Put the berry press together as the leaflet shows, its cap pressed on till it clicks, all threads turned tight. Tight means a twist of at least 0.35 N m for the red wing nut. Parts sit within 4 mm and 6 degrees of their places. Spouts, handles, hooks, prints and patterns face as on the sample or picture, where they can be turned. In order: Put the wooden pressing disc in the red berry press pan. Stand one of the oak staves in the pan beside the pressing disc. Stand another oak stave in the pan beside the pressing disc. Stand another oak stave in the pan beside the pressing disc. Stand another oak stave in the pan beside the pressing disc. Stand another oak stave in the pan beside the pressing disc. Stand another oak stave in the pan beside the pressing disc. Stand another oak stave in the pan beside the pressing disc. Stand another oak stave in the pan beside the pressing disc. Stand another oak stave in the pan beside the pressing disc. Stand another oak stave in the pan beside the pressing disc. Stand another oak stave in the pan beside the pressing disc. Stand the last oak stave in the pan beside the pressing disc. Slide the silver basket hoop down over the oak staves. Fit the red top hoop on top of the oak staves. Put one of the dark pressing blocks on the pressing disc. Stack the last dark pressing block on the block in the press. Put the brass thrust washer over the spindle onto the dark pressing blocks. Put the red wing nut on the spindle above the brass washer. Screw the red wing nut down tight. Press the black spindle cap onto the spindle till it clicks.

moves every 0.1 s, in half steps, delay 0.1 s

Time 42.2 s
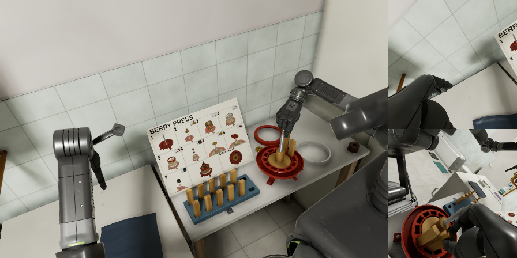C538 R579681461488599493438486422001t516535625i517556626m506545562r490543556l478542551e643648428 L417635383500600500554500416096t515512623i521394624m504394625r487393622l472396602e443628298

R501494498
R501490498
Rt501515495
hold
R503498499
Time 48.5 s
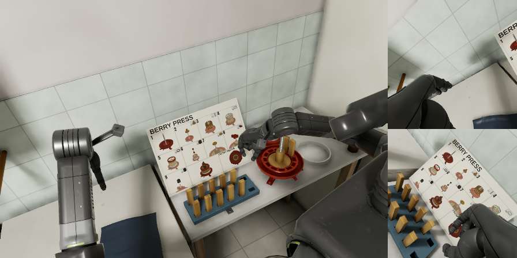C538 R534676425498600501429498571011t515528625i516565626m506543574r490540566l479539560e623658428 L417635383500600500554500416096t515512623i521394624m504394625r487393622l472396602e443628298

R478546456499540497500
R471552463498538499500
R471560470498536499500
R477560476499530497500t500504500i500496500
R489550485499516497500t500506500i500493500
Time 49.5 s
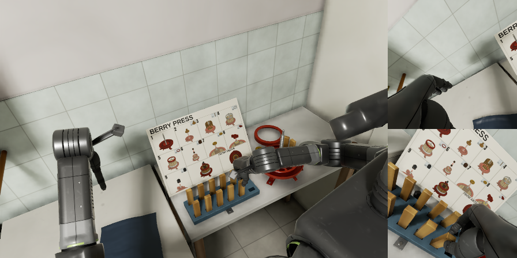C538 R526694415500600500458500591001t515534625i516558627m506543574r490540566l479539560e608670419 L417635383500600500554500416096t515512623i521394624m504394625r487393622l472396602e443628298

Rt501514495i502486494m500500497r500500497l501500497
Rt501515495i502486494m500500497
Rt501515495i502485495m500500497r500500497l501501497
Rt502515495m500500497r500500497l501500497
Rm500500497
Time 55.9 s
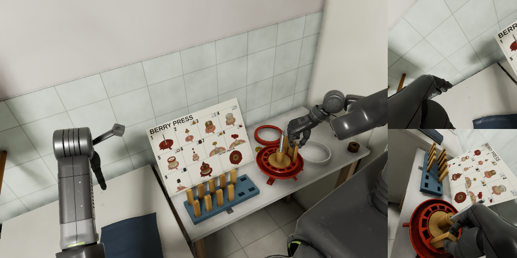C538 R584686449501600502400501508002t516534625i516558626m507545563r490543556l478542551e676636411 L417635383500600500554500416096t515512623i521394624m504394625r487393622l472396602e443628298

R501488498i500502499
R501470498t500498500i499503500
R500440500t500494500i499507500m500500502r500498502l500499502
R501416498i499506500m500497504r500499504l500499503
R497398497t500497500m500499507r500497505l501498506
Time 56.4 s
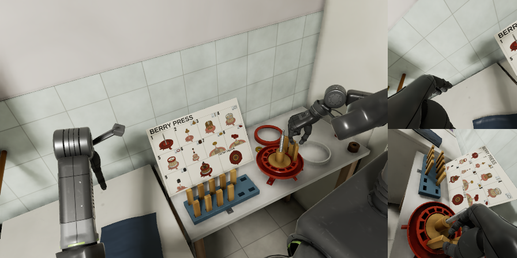C538 R584676449501600502400501508011t516529625i515564626m507544565r490542558l478541552e676634412 L417635383500600500554500416096t515512623i521394624m504394625r487393622l472396602e443628298

R487396489500504500500t499500500m500500504r500499506l500500504
R458422469500516500500m500500503r500500504l500500502
R429460450500530500500m500500502r500500504l500500502
R411486437500536500500r500500502e441526542
R404494436499538502500m500500502r500500502
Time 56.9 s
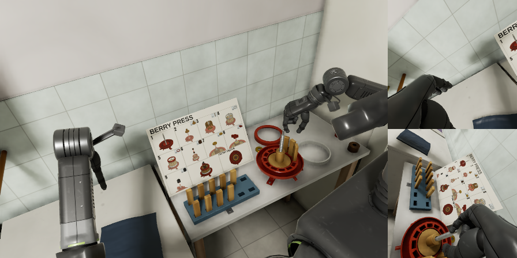C538 R572661440501600502403501524011t515528625i515566626m507543570r490540565l478540557e667636418 L417635383500600500554500416096t515512623i521394624m504394625r487393622l472396602e443628298

R400498441499540502500m500500502l501500501
R397498451499542502500m500500502r500500501l501500501
R394498469499542502500m499500502
R394500486499540502500l500499501
R397512500500540500500m500501502
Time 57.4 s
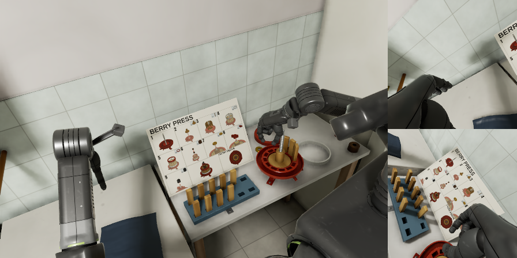C538 R546661431501600501417500556011t515528625i515566626m506543573r490540566l479539559e637645431 L417635383500600500554500416096t515512623i521394624m504394625r487393622l472396602e443628298

R407528508500540500500m500501501
R421552505499542502500
R435572497499540502500
R446590490499540502500
R454600487500538500500e443548475
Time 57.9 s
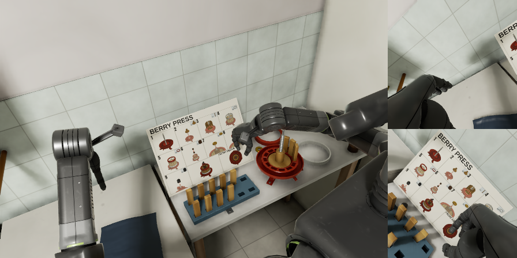C538 R526675431501600500442501581011t515528625i515566626m506543574r490540566l478539559e613653429 L417635383500600500554500416096t515512623i521394624m504394625r487393622l472396602e443628297

R464596489502532501500
R474584490502524501500t500504500i500495500
R487562495499514502500t500506500i501493500
R499540497t500506500i501493500
R504518501t500505500i501493500
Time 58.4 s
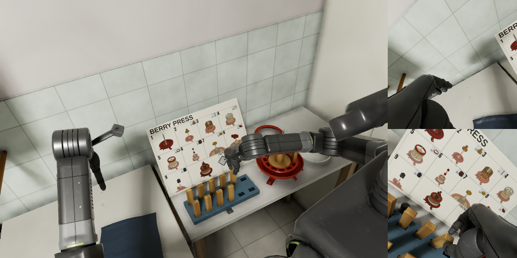C538 R519694429501600500458501591003t515533625i516560626m506543574r490540566l478539559e606662424 L417635383500600500554500416096t515512623i521394624m504394625r487393622l472396602e443628297

Rt500505500i501493500
Rt500503499i500496499
Rt500508497i501491496m500500498r500500498l500500499
Rt501514495i502486494m500500497r500500497l501500497
R503498499t502515494i503485494m500500497
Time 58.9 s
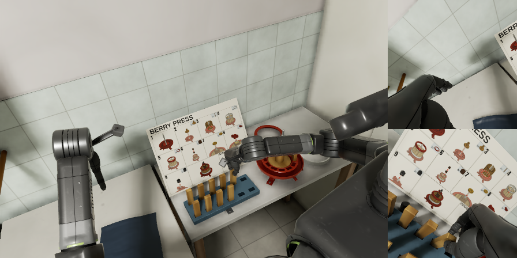C538 R520695429501600500458500591000t515535624i516557626m506544572r490540564l479539558e606662424 L417635383500600500554500416096t515512623i521394624m504394625r487393622l472396602e443628298

Rt502516495m500500497r500500497l501501497
Rt502515495m500500497r500500497l501501497
Rm500500497
Ri502485494m500500497r500500497l500500498
hold
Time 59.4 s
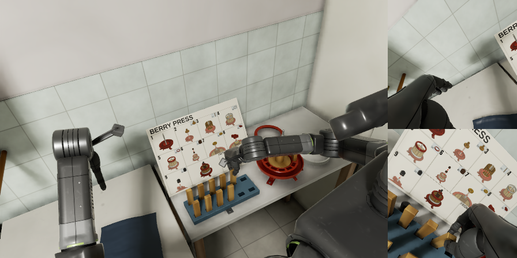C538 R520695429501600500457500591000t515536624i517557626m506544567r490540560l479540554e606662424 L417635383500600500554500416096t515512623i521394624m504394625r487393622l472396602e443628298

Rm500500497r500501497l500500498
hold
R504498500m500500497l500501499
Rm500501498r499501498l500501499
hold
hold
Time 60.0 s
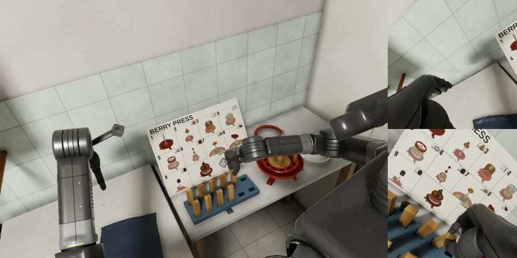C538 R520695429500600500457500591000t515536624i517557626m506545564r490542556l478541551e607662424 L417635383500600500554500416096t515512623i521394624m504394625r487393622l472396602e443628298

R502486501t503515495m500500499r500502499l500501499
R502474501
R503462499
R506456500500502500500
R521450512500506500500
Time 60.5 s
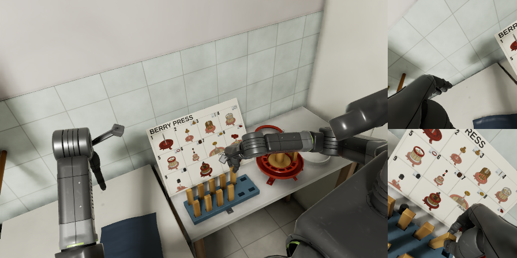C538 R520689429500600500458500591000t516536624i517557626m506545563r490543556l478542550e605660425 L417635383500600500554500416096t515512623i521394624m504394625r487393622l472396602e443628297

R538446525500510500500e519472518
R559452541500516500500e537472520
R571458556500522500500e549476518
R571472572500524500500e553482513
R566480580500524500500e552482509
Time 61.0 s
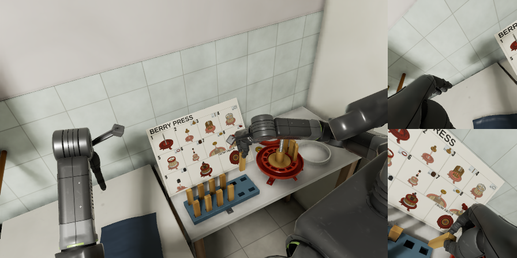C538 R533678440500600500472500596000t516536624i517557626m506545563r490543556l478542550e615654429 L417635383500600500554500416096t515512623i521394624m504394625r487393622l472396602e443628298

R563490583500524500500e549486506
R566496580500524500500e550488504
R575500569501524498500e555492501
R585498558503524499500e563492498
R596498540502524501500e571492492
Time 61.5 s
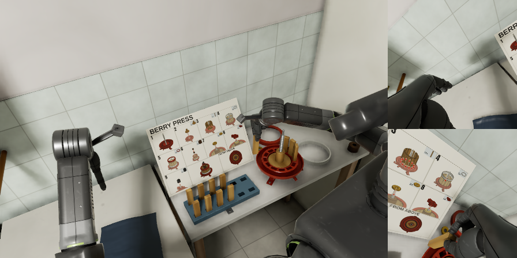C538 R551677459501600500492500600000t516536624i517557626m506545563r490543556l478542550e629651430 L417635383500600500554500416096t515512623i521394624m504394625r487393622l472396602e443628297

R601498527502524501500e577492488
R594500518500522500500e571490486
R581504513500518500500
R549510506500510500500
R523516502
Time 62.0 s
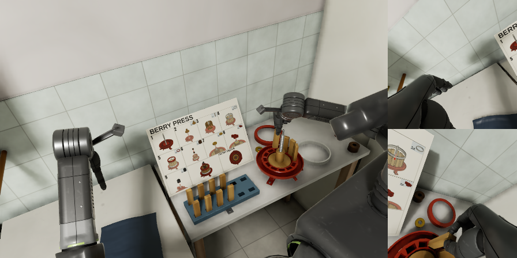C538 R571678464500600500509500600000t516536624i517557626m506545563r490543556l478542550e645650426 L417635383500600500554500416096t515512623i521394624m504394625r487393622l472396602e443628298

R504514500
hold
R501498498
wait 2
R503498499500502500500
R500500500499504497500
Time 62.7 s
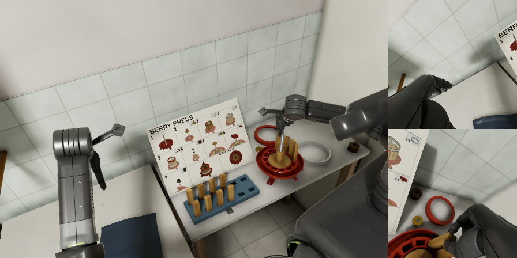C538 R572680464500600500509500600000t516536624i517557626m506545563r490543556l478542550e646650426 L417635383500600500554500416096t515512623i521394624m504394625r487393622l472396602e443628298

R500502500499506497500
R500506500499506497500
R501510498501506498500
R501512498
R501510498
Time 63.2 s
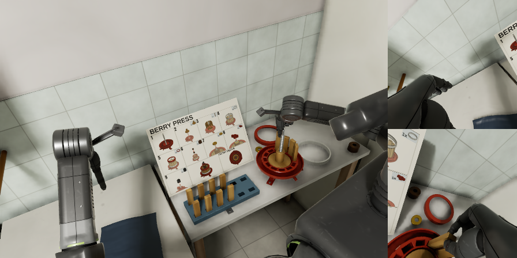C538 R572682464502600500514500599000t516536624i517557626m506545563r490543556l478542550e644651426 L417635383500600500554500416096t515512623i521394624m504394625r487393622l472396602e443628298

R503510499
R503510499t504515495
R503510499
R501510498
R501510498
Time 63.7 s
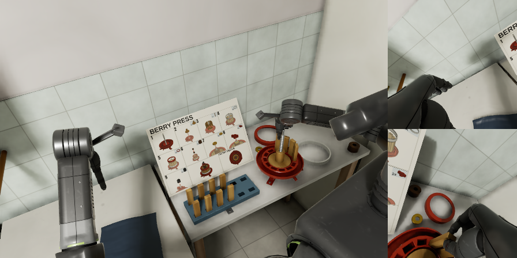C538 R572685464502600500514500599000t517535624i517557626m506545563r490543556l478542550e644652426 L417635383500600500554500416096t515512623i521394624m504394625r487393622l472396602e443628298

R502506501
R502502501
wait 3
Rt501508497i501492497
R503500499t500501500i500499500
Rt500499500i500501500
R503496499t500499500i500501500
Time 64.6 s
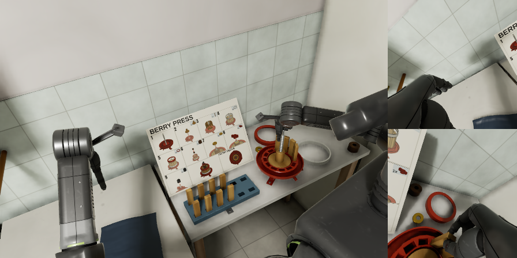C538 R572687464502600500514500599003t516534625i517558626m506545563r490543556l478542550e644653425 L417635383500600500554500416096t515512623i521394624m504394625r487393622l472396602e443628298

R501486498t500498500i500502500
R499470497t501498500i500502500
R485452490500496500500t500494500i499507500m500500502r500499502l500499501
R465446478500492500500t499496500i499506500m500499507r500498506l501498505
R433460462500486500500m500500506r500498504l500498504
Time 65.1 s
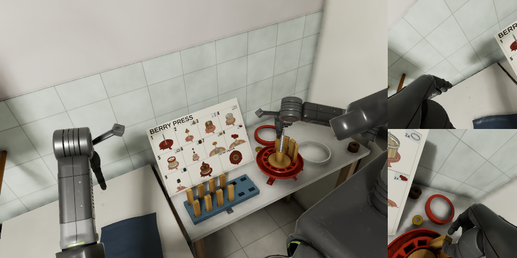C538 R569679463502600500511500599011t516529625i516564626m506544565r490542558l478540552e640651427 L417635383500600500554500416096t515512623i521394624m504394625r487393622l472396602e443628298

R410482449500480500500m500500503r500497504l500500505e426504515
R398496441500478500500m500498504r500498504l500499504e417508511
R401498439499478502500m500499504l501499504e416508507
R405500434499476502500i499499500m500500505e418512501
R410498428499476502500m500500502r500500502e420510496
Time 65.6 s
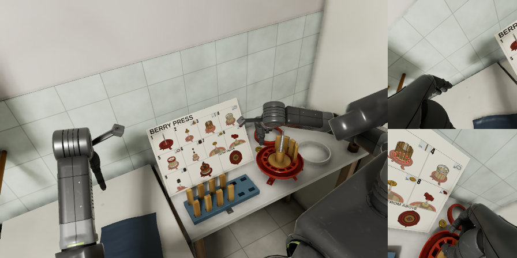C538 R544677449502600500493500600011t516528625i516566626m506543573r490539564l479539559e620653430 L417635383500600500554500416096t515512623i521394624m504394625r487393622l472396602e443628298

R423498416499476502500m500501502l500500501e427506494
R433498406499476502500i500500499r500501501e438488500
R445506401499476502500r500501501e449468506
R452512399499478502500e452456510
R452530405499478502500e449462504
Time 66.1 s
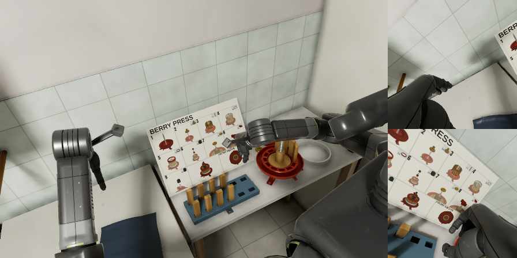C538 R527678425501600501473500596011t516528625i515565625m506544575r490540566l478539560e605649430 L417635383500600500554500416096t515512623i521394624m504394625r487393622l472396602e443628297

R446548416499476502500e445488492
R449560436497480501500e453516482
R458562452497484501500t500503500i500499500e465530478
R478552474t499506500i500496501e483526483
R493536491
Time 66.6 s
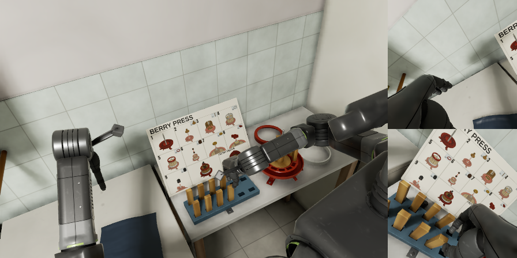C538 R515692410501600500458500591008t515531625i515564625m506544575r490540566l478539560e595651427 L417635383500600500554500416096t515512623i521394624m504394625r487393622l472396602e443628298

R503520499t499505500i500495500
Rt500505500i501493500
Rt500505500i501493500
Rt500502499i500497499
R503498499500498500500t501507497i501493497m500500499r500500499l501501499
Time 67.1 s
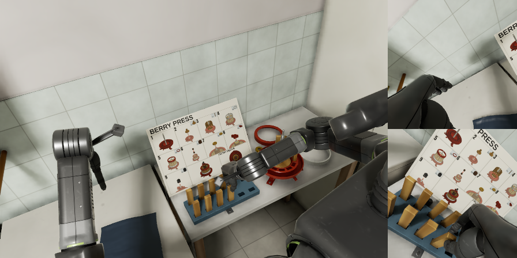C538 R515695410500600500458500591001t515535625i516559627m506544575r490540566l478539560e595652426 L417635383500600500554500416096t515512623i521394624m504394625r487393622l472396602e443628298

Rt502513495i502488495m500500497r500500497l501500497
Rt502516494i503486494l501500497
Rt502515495m500500497r500500497l501500497
Ri502486495m500500497r500500497l501501497
Rm500500497
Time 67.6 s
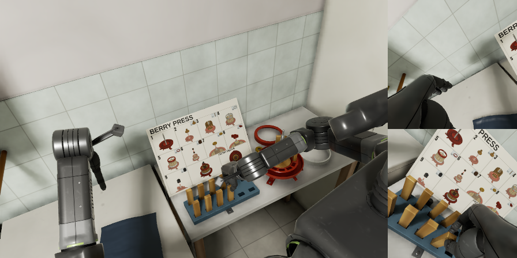C538 R515695410500600500458500591000t515536624i517558625m506544571r490540562l479539556e595652426 L417635383500600500554500416096t515512623i521394624m504394625r487393622l472396602e443628297

Rm500500497r500500497l500500498
R502492501m500500497l500500498
R502482501m500500497r500501497l500500498
R503468499
R503458499m500500497l500501499
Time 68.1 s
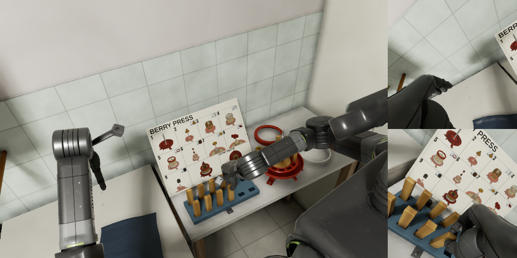C538 R515692410500600500458500591000t515536624i516558626m507544566r490541558l479540553e595651427 L417635383500600500554500416096t515512623i521394624m504394625r487393622l472396602e443628297

R517452506500498500500m500500497r499501498l500501499
R539448517500492500500
R569448528500486500500
R592456534500482500500m500501499r500502499l500501499e606468531
R607468534500478500500e629468525
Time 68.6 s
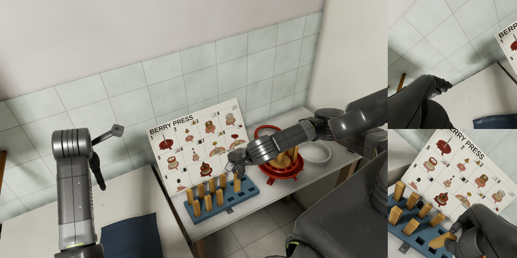C538 R527680415500600500450500587000t515536624i516558626m507545563r490542556l478541551e608645432 L417635383500600500554500416096t515512623i521394624m504394625r487393622l472396602e443628298

R615478530500478500500e643472513
R618486523500478500500e651478497
R617492518500478500500e657474480
R616496520500476500500
R615498528500476500500
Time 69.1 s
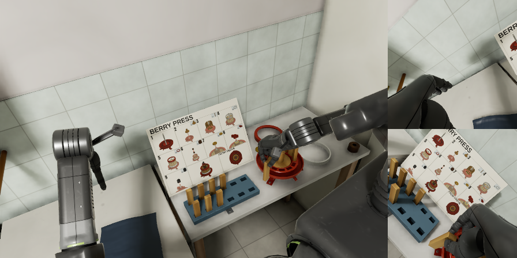C538 R555677421500600501434499575000t515537624i516558626m507545563r490543556l478542551e646638430 L417635383500600500554500416096t515512623i521394624m504394625r487393622l472396602e443628297

R612500542498476499500
R602498558500478500500
R589498572500478500500
R571498578500480500500
R548506565500484500500
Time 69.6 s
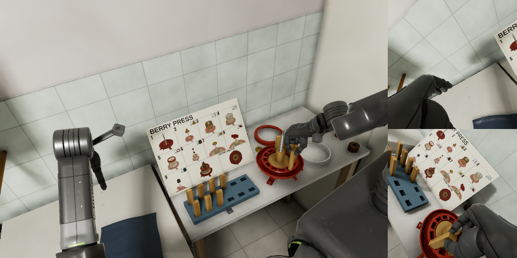C538 R579677436500600500421500561000t515537624i516558626m507545563r490543556l478542551e677626412 L417635383500600500554500416096t515512623i521394624m504394625r487393622l472396602e443628298

R526516538
R510520514
hold
hold
hold
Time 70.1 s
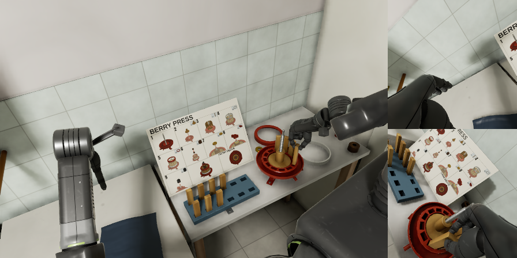C538 R583680441500600500418500558000t515537624i516558626m507545563r490543556l478542551e679625409 L417635383500600500554500416096t515512623i521394624m504394625r487393622l472396602e443628298

R501498498
hold
hold
R498498499
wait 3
R501502498
R500506500
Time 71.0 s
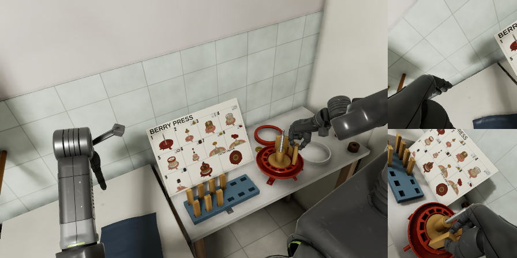C538 R582680441500600500419500558000t515537624i516558626m507545563r490543556l478542551e679625410 L417635383500600500554500416096t515512623i521394624m504394625r487393622l472396602e443628298

R498510499501498503500
R498510499
R501510498
R501510498
R500512500
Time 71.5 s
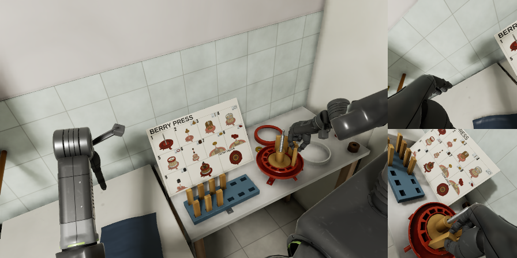C538 R582683441499600501418499557000t515537624i516558626m507545563r490543556l478542551e679626410 L417635383500600500554500416096t515512623i521394624m504394625r487393622l472396602e443628298

R500512500
R500512500
R501510498
R501508498
hold
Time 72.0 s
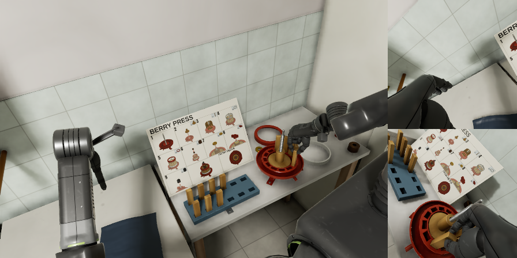C538 R582686441499600501418499557000t515537624i516558626m507545563r490543556l478542551e679627410 L417635383500600500554500416096t515512623i521394624m504394625r487393622l472396602e443628298

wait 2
R500500500t501508498i501492497
Rt500501500i500499500
Rt500499500i500501500
Rt500499500i500502500
R503486499t500498500i500502500
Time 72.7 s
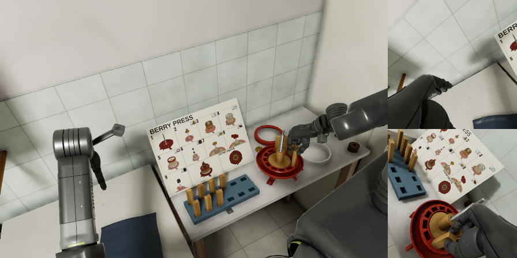C538 R582687441499600501418499557003t515535624i516560626m507545563r490543556l478542551e679627410 L417635383500600500554500416096t515512623i521394624m504394625r487393622l472396602e443628298

R503470499t500498500i499502500
R500440500t500494500i499505500m500500502r500499502l500499501
R494420498m500498507r500498506l501498505
R473416492500504500500m500499504r500499504l500499504
R445428486498510499500m500499506r500497504l500499503
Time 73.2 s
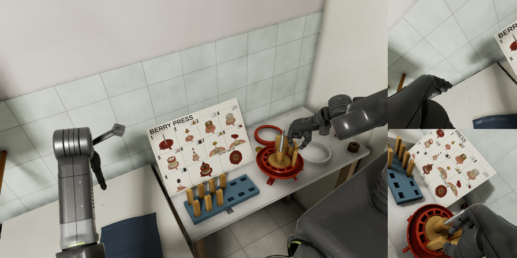C538 R581674441499600501418498557010t514529624i515565626m507544567r490542559l478540554e678625411 L417635383500600500554500416096t515512623i521394624m504394625r487393622l472396602e443628298

R415456481498516499500m499501504r500498504l501498503e418520572
R398482477501518498500l501498503e393522581
R388498473501520498500m500500502
R388500473500520500500m500500502r500500502l500500502
R388500473500520500500
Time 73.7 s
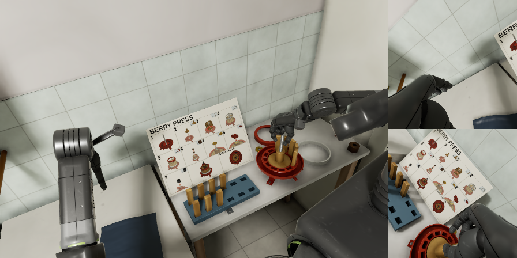C538 R558667436500600500427500569012t514528624i515566626m506544572r490539564l479538558e651631429 L417635383500600500554500416096t515512623i521394624m504394625r487393622l472396602e443628298

R389502471500520500500m500500502r500501501
R390508469500520500500r500501501l500501501
R392516470500522500500
R395530473500522500500e367516501
R402542476500522500500
